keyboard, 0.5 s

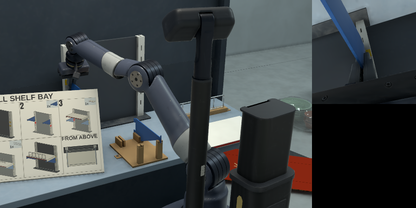R -322 715 1879, -20 91 35, -87 0 -50, 3. Camera 923, 1 38 92, 100 -2 0

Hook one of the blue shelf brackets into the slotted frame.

> f11 x3
